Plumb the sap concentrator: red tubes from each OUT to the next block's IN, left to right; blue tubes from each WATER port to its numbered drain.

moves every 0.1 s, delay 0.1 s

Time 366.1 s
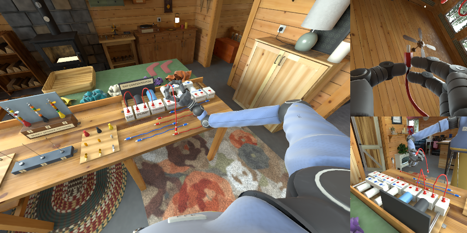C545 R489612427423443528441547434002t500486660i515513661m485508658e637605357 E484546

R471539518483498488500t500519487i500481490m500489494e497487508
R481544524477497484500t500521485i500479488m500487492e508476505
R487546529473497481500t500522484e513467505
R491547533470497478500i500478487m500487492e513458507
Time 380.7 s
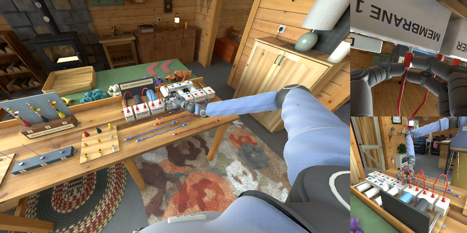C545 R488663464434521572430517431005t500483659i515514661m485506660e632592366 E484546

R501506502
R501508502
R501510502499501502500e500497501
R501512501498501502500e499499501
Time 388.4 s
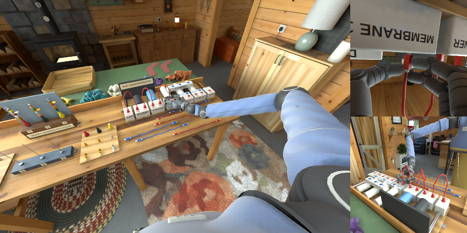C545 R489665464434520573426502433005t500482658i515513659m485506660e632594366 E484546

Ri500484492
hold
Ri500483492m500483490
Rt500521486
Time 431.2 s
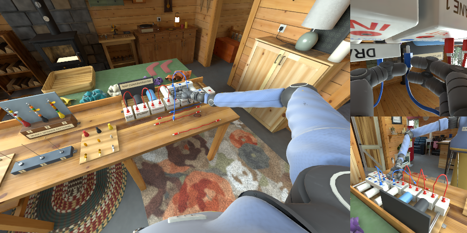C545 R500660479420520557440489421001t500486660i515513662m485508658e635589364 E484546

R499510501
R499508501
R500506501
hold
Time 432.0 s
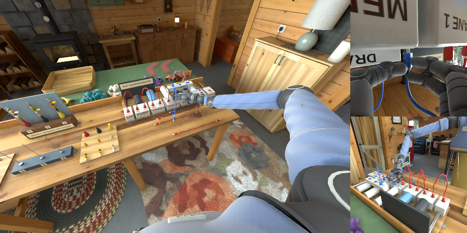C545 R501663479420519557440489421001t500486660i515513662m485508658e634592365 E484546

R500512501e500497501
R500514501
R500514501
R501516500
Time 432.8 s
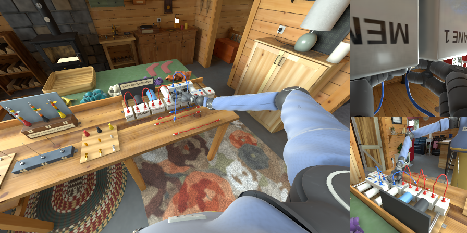C545 R501666481420518558440490421001t500486660i515513662m485508658e632594367 E484546

R500516501
hold
R500513501
R500506501
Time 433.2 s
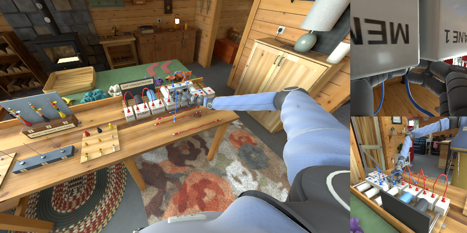C545 R501666481420518557440489421001t500486660i515513662m485508658e632594368 E484546

R500501502
R500500502
R500499502
hold
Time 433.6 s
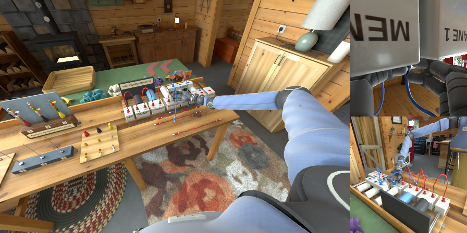C545 R501666479420520557440488421001t500486660i515513662m485508658e633593365 E484546

hold
R499499501t500522484i500478487m500487492
R499499500t500512491i500488492m500496496
Rt500498497i500503497m500509501
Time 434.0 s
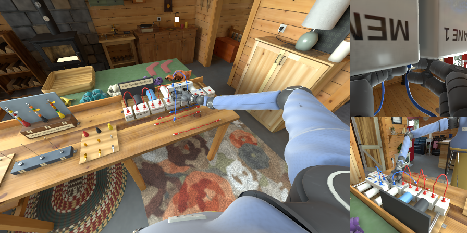C545 R500666478420520557440489421001t500486660i515512662m485508658e633593364 E484546

R501499500t500490500i500510498m500514502
R504499498t500489501i500511499m500514502
R508500495t500491500m500511501
R512500489498502499500t500497499i500503500m500504500
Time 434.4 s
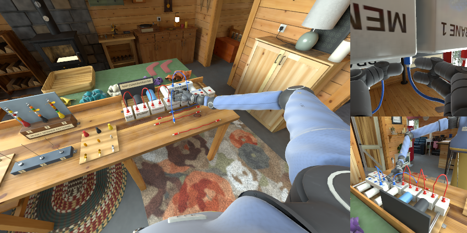C545 R501664477420519557440489421022t500477660i515521660m485522660e634592363 E484546

R515499482495504498500t500500499m500500499e524481488
R515498471490508495500m500498500e529474485
R512499461484512493500t500501500e531469483
R507500454479516490500e525468487
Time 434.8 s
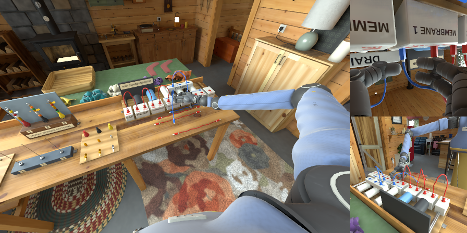C545 R507663467427529562433484428025t500475659i515523660m485523660e642587359 E484546

R501501451476518488500e515468495
R498501455476518488500e501472505
R498502463478516489500e489473514
R498503469479515490500e479475521
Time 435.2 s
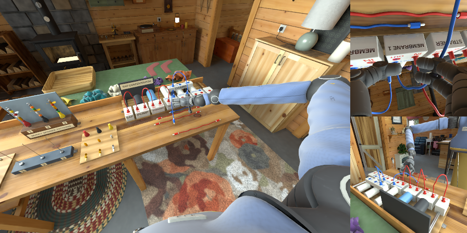C545 R507663447450558564414476455024t500476658i515523660m485522660e648576357 E484546

R498504473479515490500e468475528
R497505478479516489500e457473536
R495506483479517489500e446473540
R492506485478518488500
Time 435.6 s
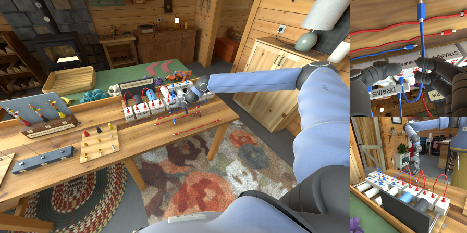C545 R506664436471580552404478481024t500476658i515523660m485522660e638568368 E484546

R490509486475519487500
R489510489475519487500e424478537
R490512492479516489500
R493511495485512492500e448476520
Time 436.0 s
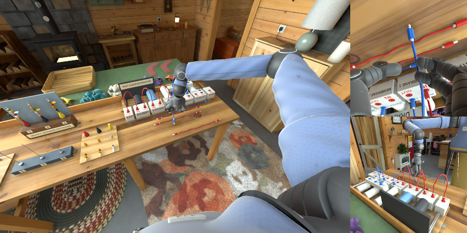C545 R503668428495596527401491511024t500476658i515523660m485522660e612561382 E484546

R497511497491507495500e465476512
R499507501496503497500e478481507
hold
hold
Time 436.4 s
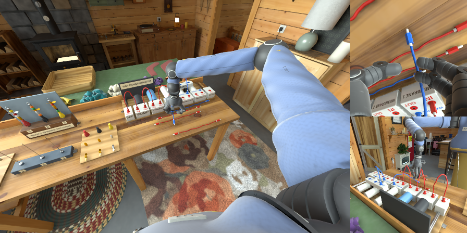C545 R502671427503599517402499521024t500476658i515523660m485522660e599555387 E484546

hold
hold
R499507498504497500500e499489500
R499512493509491500500e500488500
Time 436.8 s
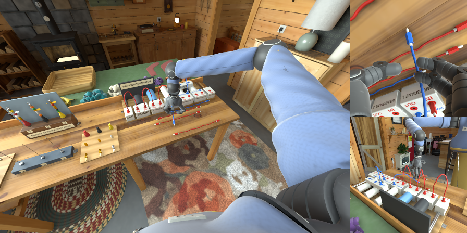C545 R502672427503598517402499520024t500476658i515523660m485522660e598555388 E484546

R497518486516484499500
R496523483521480499500
R496524484520481499500
R497522490516485500500
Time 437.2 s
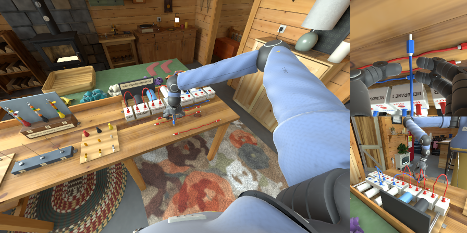C545 R500679421498591541400500497024t500476658i515523660m485522660e600555387 E484546

R498519499509491501500
R500516505504496501500t500504500i500496500m500496500
R500512507i500495500m500495500
R500509506t500504500m500495500
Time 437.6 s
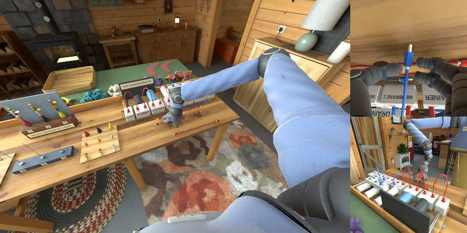C545 R499685421493586551401501485020t500478658i515521660m485521660e604562386 E484546

Rt500503500i500495500m500495500
Rt500503500i500495500m500495500
Rt500503500i500495500m500495500
Rt500501500i500499500m500495500
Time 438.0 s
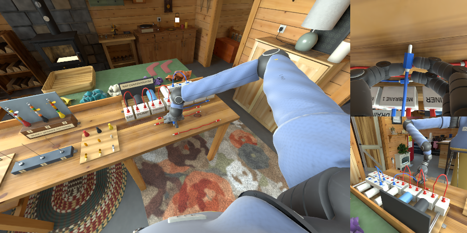C545 R499686422493586551401500485011t500482659i515516660m485515660e603563385 E484546

Rt500498500i500501500m500495500
Rm500495500
Rt500503498i500497498m500498498
Rt500510495i500492496m500495496
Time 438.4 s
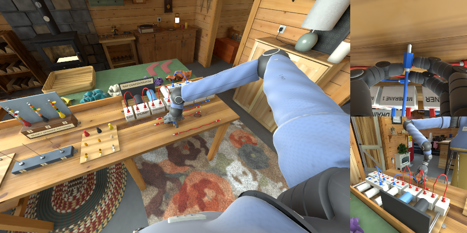C545 R499686422493586551401501485010t500480659i515516660m485509660e604563386 E484546

Rt500514493i500488495m500492495
Rt500509495i500491496m500495497
Rt500508497i500491497m500496499
Rt500505499i500495499m500495499
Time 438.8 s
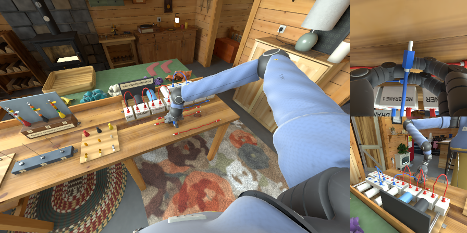C545 R499686422493586551401500485000t500491653i515507656m485504656e604563386 E484546

Rt500507498i500494498m500493498
Rt500510496i500492497m500490496
Rt500512493i500490495m500489494
Rt500514492i500489494m500487493
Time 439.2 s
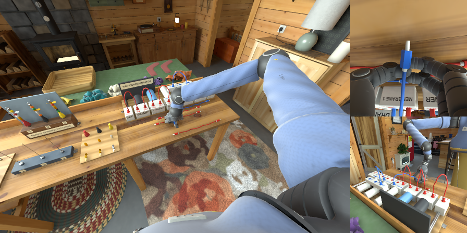C545 R499686422493586551401500485000t500494655i515504657m485503657e604563386 E484546

Rt500515491i500487493m500485492
Ri500488493m500486492
Rt500507494i500495496m500494495
Rt500493501i500509501m500509500
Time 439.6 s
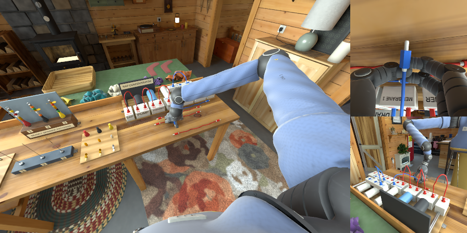C545 R499686422493586551401500485000t500495655i515503657m485502658e604563386 E484546

Rt500483504i500517503m500516502
Rt500482504i500518503m500517502
Rm500514502
hold
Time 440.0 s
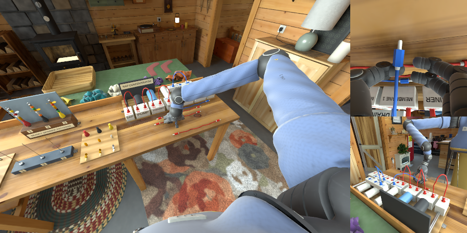C545 R499686422493586551401500485016t500479658i515519660m485517659e604563386 E484546

hold
hold
hold
hold
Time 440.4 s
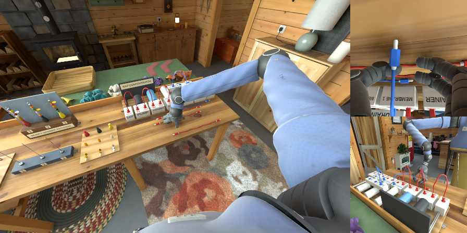C545 R499686422493586551401500485024t500476658i515522660m485522660e604563386 E484546

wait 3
R501502501
R501498500
R501494498
R501492498e494485501
R501493498e495485503
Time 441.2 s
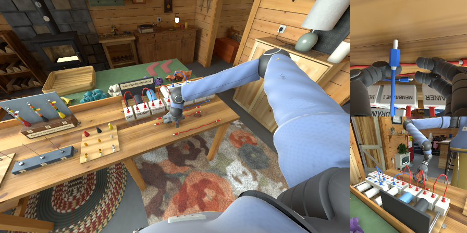C545 R499684421493586551401500485024t500476659i515522660m485522660e604562386 E484546

R500496499e495489502
R501500500e496494501
hold
hold
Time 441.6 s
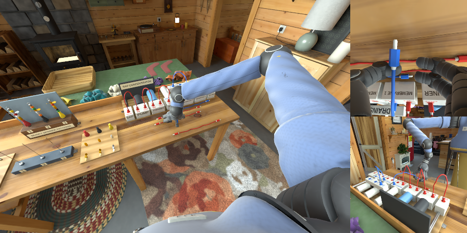C545 R499681420493586551401500485024t500476659i515522660m485522660e604559386 E484546

hold
hold
hold
R499504506
R498506511
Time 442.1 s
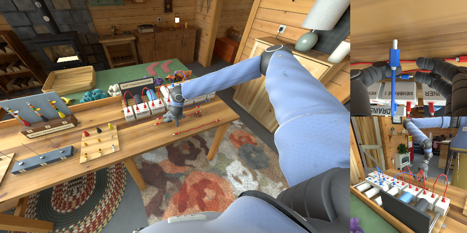C545 R499681420493586551401500485024t500476659i515522660m485522660e604559386 E484546

R498509517
R498511521
R499511521
R501509518
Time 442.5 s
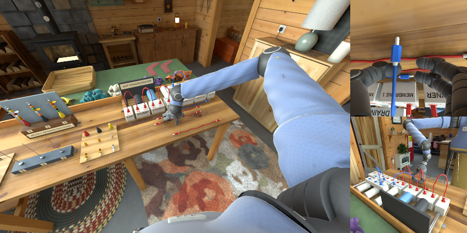C545 R498684427493586551401501485024t500476659i515522660m485522660e603561386 E484546

R507505512e501493499
R513503506
R512502503
R510503502
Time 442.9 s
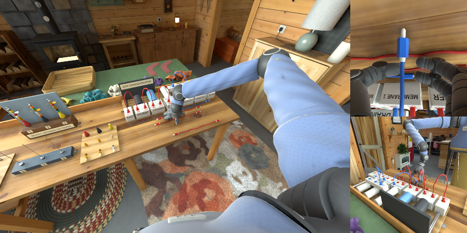C545 R501687431493586551401501485024t500476659i515522660m485522660e605562385 E484546

hold
hold
hold
hold
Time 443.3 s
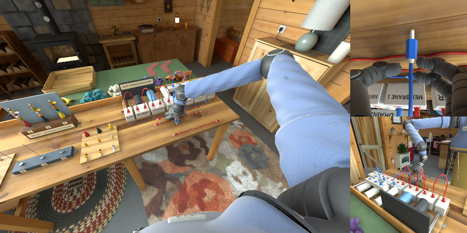C545 R503687432493586551401501485024t500476659i515522660m485522660e607563384 E484546

R501501497502499500500
R502499493504498501500
R502497489507498501500
R502496486510497501500
